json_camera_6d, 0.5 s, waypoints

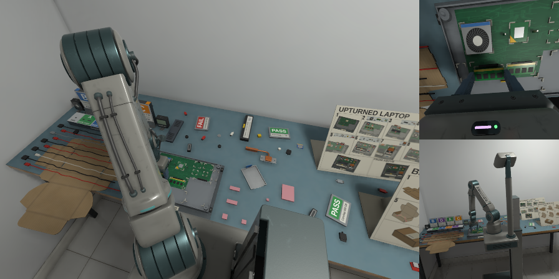R -220 149 832, 0 66 75, 96 21 -18, 67. Base. Head -74 49. Camera 772, 0 -66 -75
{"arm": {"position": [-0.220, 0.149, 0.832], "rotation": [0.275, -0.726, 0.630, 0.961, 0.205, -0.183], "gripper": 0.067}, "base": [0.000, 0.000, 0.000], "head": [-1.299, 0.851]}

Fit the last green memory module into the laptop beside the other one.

{"arm": {"position": [-0.220, 0.156, 0.838], "rotation": [0.271, -0.725, 0.634, 0.963, 0.208, -0.174], "gripper": 0.061}, "base": [0.000, 0.000, 0.000], "head": [-1.298, 0.850]}
